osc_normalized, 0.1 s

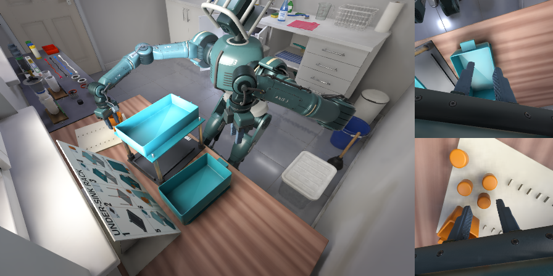R 617 -290 61, 0 0 -100, 87 50 0, 42. L 359 330 278, -1 0 -100, 42 91 0, 33. Base. Camera 734 624 742, -45 -54 -71, -77 64 0

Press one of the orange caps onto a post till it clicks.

[0.000, 0.005, -0.051, 0.000, 0.000, 0.000, 0.23, 0.000, 0.000, 0.000, 0.000, 0.000, 0.000, 0.40, 0.000, 0.000, 0.000]
